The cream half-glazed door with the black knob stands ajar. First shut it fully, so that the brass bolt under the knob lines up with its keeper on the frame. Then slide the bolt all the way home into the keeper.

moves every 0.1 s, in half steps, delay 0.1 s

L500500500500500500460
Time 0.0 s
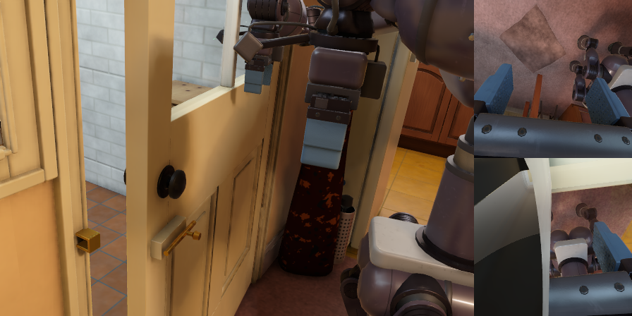C522 R514554487500600500525500597094e548522565 L526542362500600500525500597094e600506316

L499504506501500502460
L495512515501500506460
L490528532503500512460
L482544554506502520465
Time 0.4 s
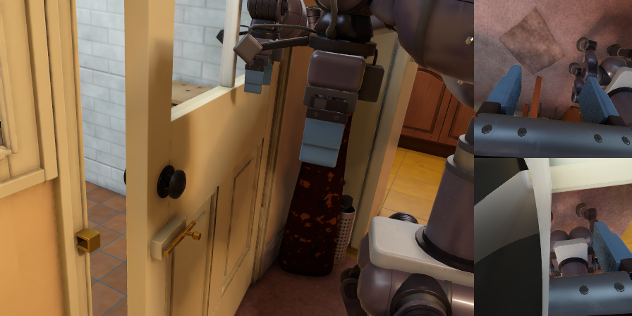C522 R514554487500600500525500597094e548522565 L526544364497600501525500597067e599506316

L476558571509502525500
L473566581511502529500
L471570586510502531500
L471570586510502531500
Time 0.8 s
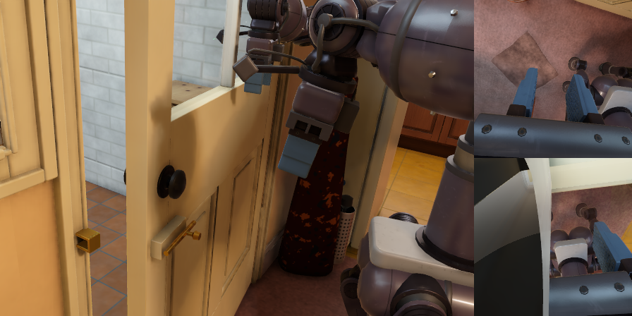C522 R514554487500600500525500597094e548522565 L521556378480598506526499597039e596511317

L472570588511502533500
L471570589511502533500
L471570589511502533500e485614545
L471568589511502533500
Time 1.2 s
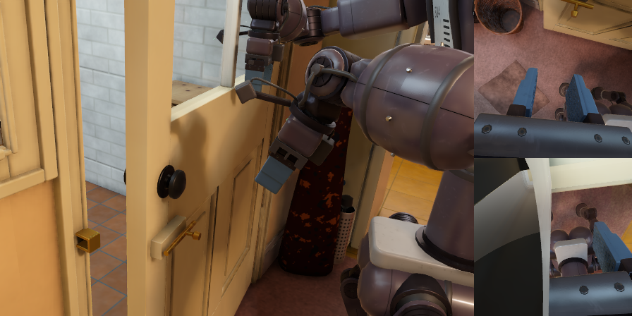C522 R514554487500600500525500597094e548522565 L515570395459590512527499596039e590524321

L471568589511502533500
L471568589510502534500
L471570589508502532500
L472570588510502531500
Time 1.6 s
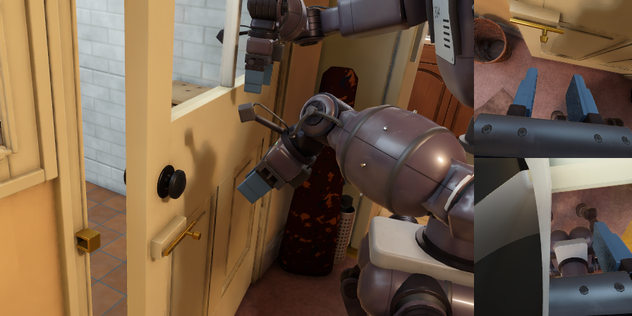C522 R514554487500600500525500597094e548522565 L509584413440578519529499596039e589548333

L468566584510502531500
L462566578510502531500
L451560566509502530500
L445556551507502526500
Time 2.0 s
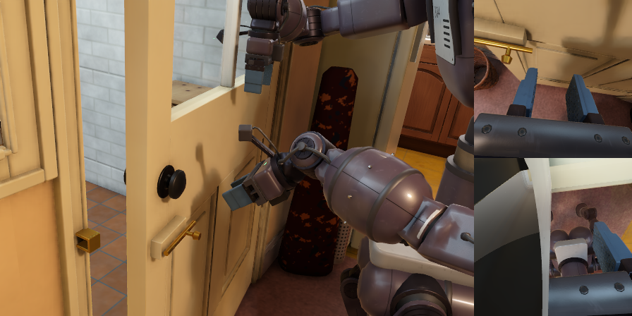C522 R514554487500600500525500597094e548522565 L502597429425562525531499595039e593567350

L448540535507502522500
L461528520504502514500
L476514508503500508500
L489506502
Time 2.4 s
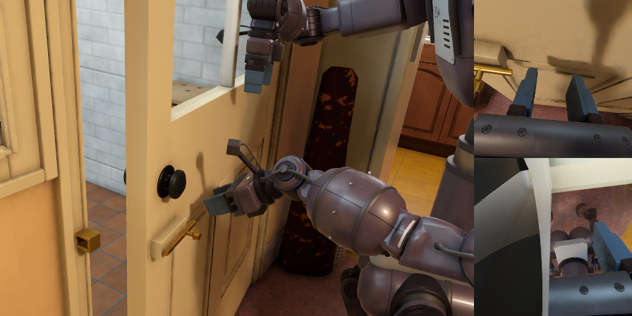C522 R514554487500600500525500597094e548522565 L492604436419551528532500595039e593575362

hold
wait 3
L499500498
hold
L499500498
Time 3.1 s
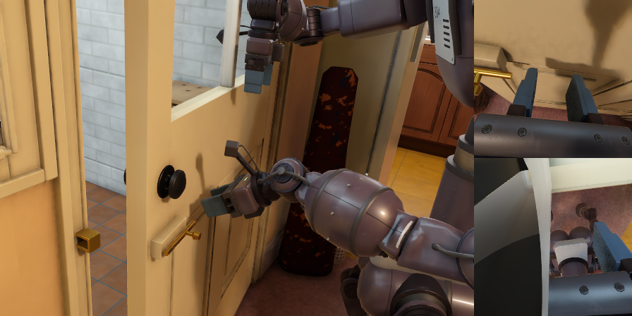C522 R514554487500600500525500597094e548522565 L492605436418550528532500595039e593576363

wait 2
L494500501
L486500504
L476500508
L471502511e469498507
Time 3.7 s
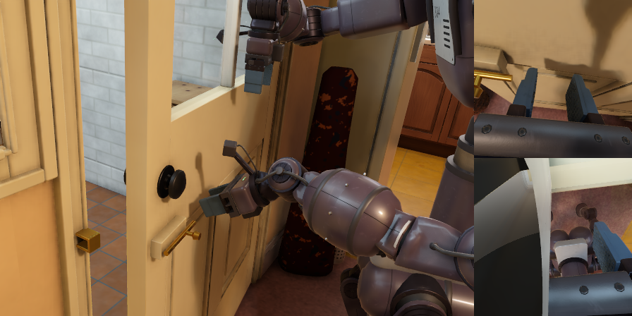C522 R514554487500600500525500597094e548522565 L490605436418550528532500595039e591576364

L467500511
L466500510498502501500
L464500513498504501500
L457500515500506500500
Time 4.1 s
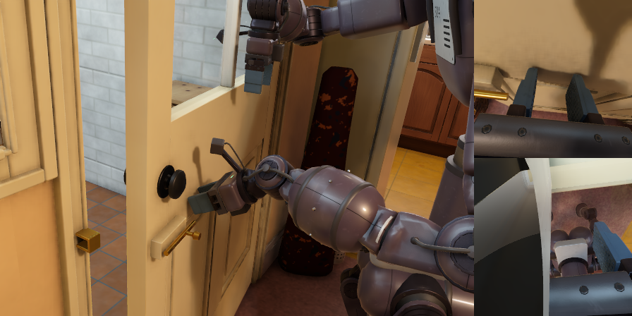C522 R514554487500600500525500597094e548522565 L484605438418550528532500595039e585576365

L448500518500508500500
L446500520500510500500
L447500521500510500500
L450500522500510500500
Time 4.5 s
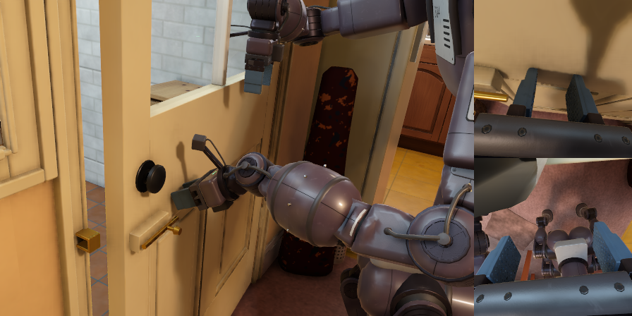C522 R514554487500600500525500597094e548522565 L475605441419550532537500593039e575574367

L453500520500510500500
L460500518500508500500
L467500516500506500500
L474500514
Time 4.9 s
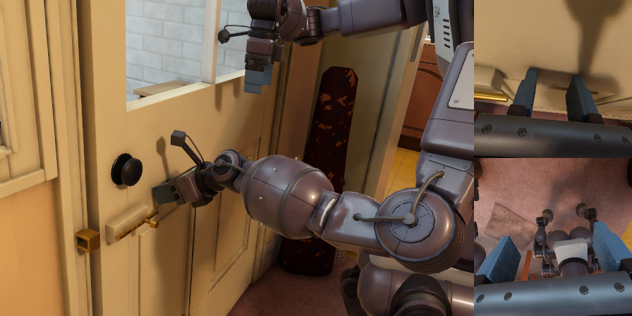C522 R514554487500600500525500597094e548522565 L465605445422550537543500590039e565570369

L474500511500504500500
L477500512
L479500508
L482500509500502500500
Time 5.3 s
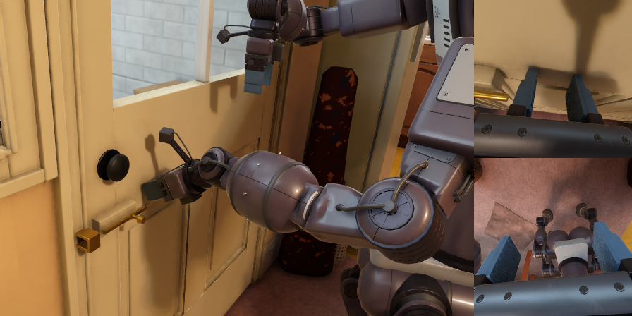C522 R514554487500600500525500597094e548522565 L460605447423550539545500589039e559569371

hold
hold
L492500503
L506502494
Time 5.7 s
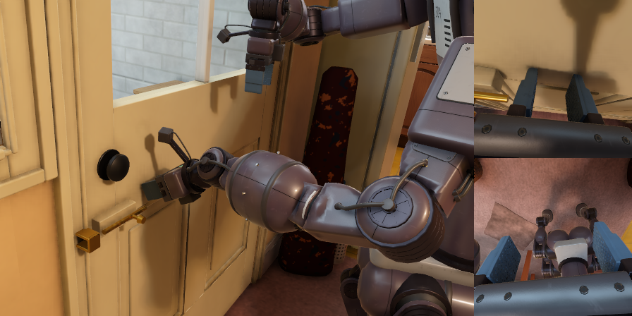C522 R514554487500600500525500597094e548522565 L460605447423550540546500589039e559568371

L528502478e523496469
L553504457
L551504438
L532504426
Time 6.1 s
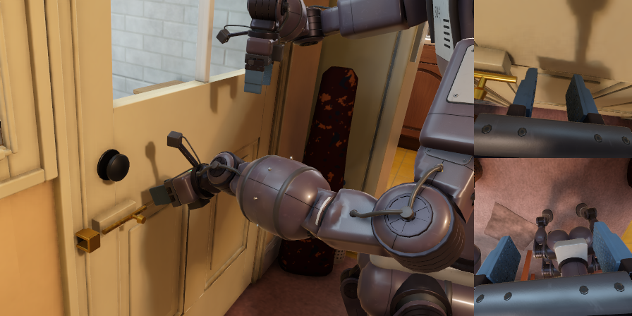C522 R514554487500600500525500597094e548522565 L467605442423550540546500589039e563568366

L500500420
L481502420
L465502430
L464508447
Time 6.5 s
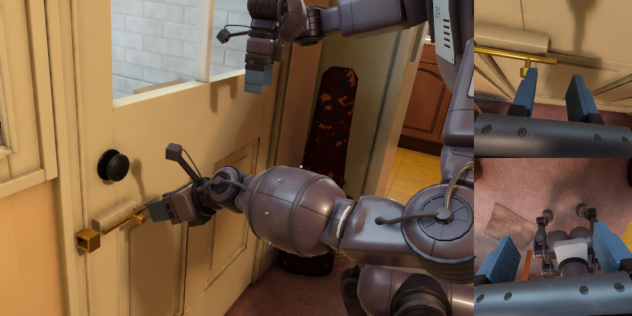C522 R514554487500600500525500597094e548522565 L466605426423550540546500589039e568562355

L465512475
L467516497
L473516510
L479512511500500500474
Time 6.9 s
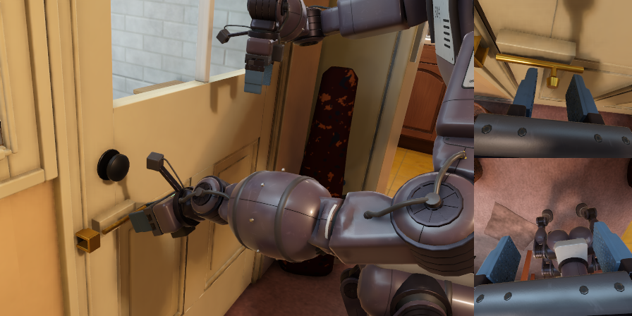C522 R514554487500600500525500597094e548522565 L460608421423550540546500589039e563559354

L488508507
L492502503
hold
hold
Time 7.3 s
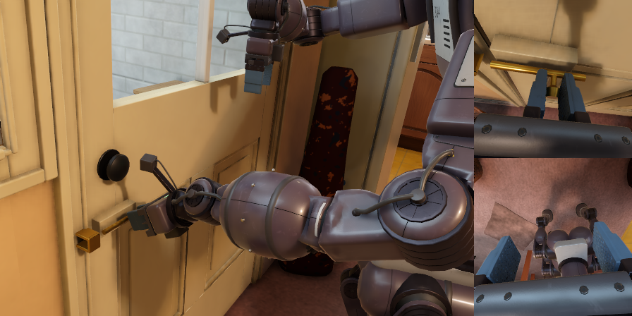C522 R514554487500600500525500597094e548522565 L457609423423550540546500589017e560559357

hold
L499502498
L499502498499500498496
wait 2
L494502487
L488502477
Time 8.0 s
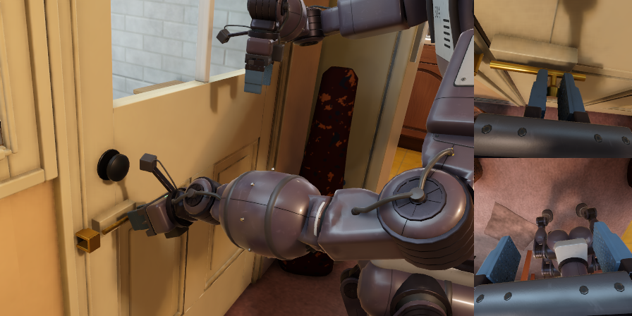C522 R514554487500600500525500597094e548522565 L457609423423550540546500589017e560559356

L481502462
L478502457
L479502459
L481502462
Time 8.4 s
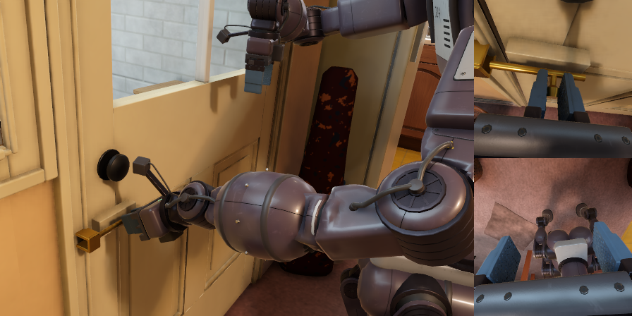C522 R514554487500600500525500597094e548522565 L455609418423550541547499588017e558556354

L484502467
L485502469
L484502467
L480502461
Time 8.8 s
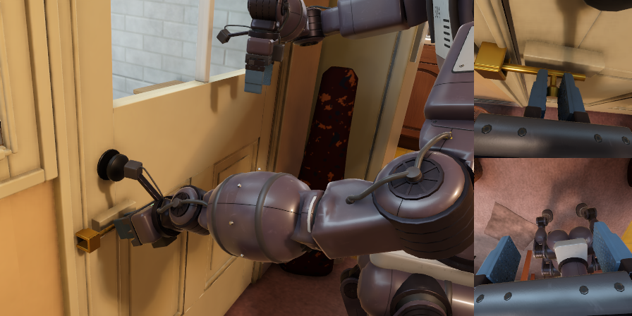C522 R514554487500600500525500597094e548522565 L453609415424550542547499588017e556553353

hold
hold
hold
L486502471494492501522
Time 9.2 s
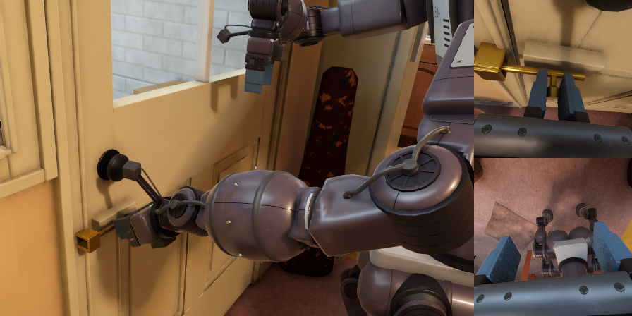C522 R514554487500600500525500597094e548522565 L453609415425550544549497587017e555551352

L490502480
L494502487
L496502490
L505500504
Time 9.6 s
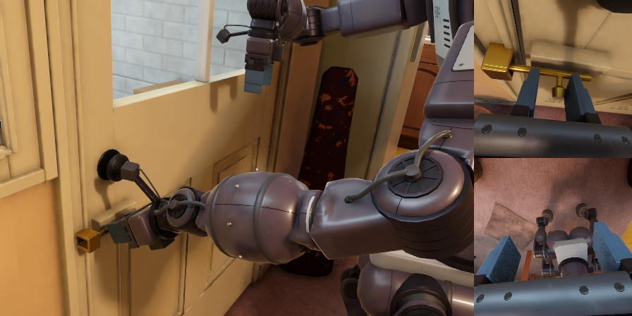C522 R514554486500600500525500597094e548522565 L452609413424550541547499588039e556552352

L508494502
L516492495
L525486487500500500540
L545480477501500502540
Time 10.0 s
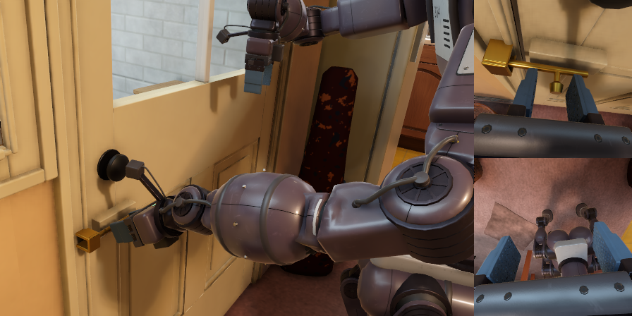C522 R514554487500600500525500597094e548522565 L455608413423550540546500589039e558553352

L563478465501500502540
L578480458500500500540
L577480461500500500540
L561486469500500500533
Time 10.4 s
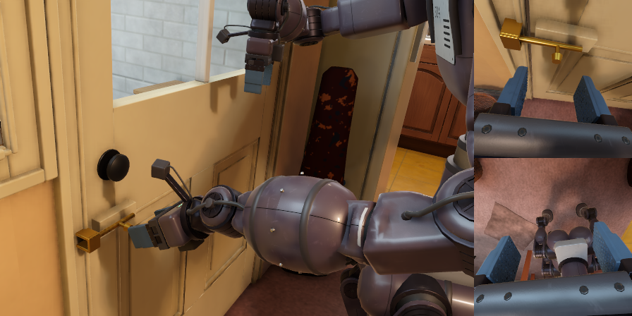C522 R514554487500600500525500597094e548522565 L468604406423550540546500589068e569552343

L541492479
L518496491
hold
L500500500
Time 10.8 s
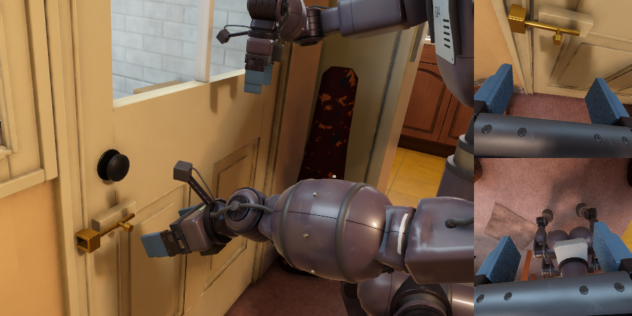C522 R514554487500600500525500597094e548522565 L475602403423550540546500589093e578550338

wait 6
L501500502
hold
hold
hold
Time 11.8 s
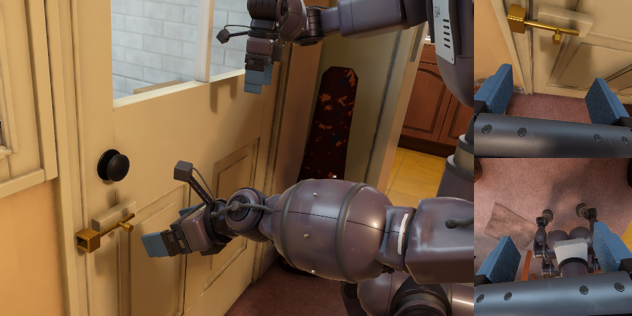C522 R514554487500600500525500597094e548522565 L475602403423550540546500589093e578550338

hold
hold
hold
hold
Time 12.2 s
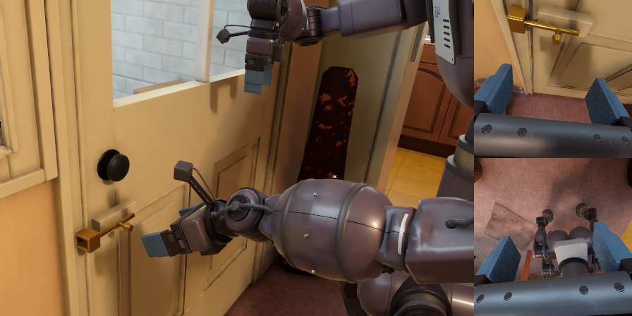C522 R514554487500600500525500597094e548522565 L475602403423550540546500589093e578550338

hold
hold
hold
hold
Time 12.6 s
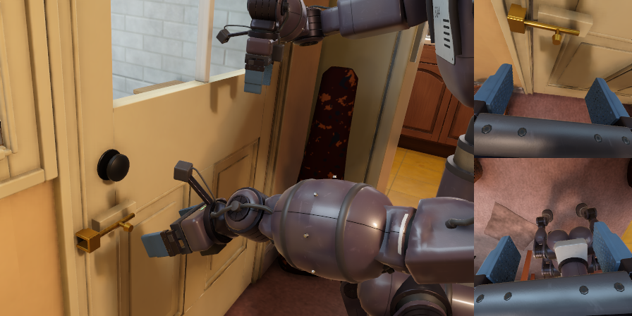C522 R514554487500600500525500597094e548522565 L475602403423550540546500589093e578550338

done
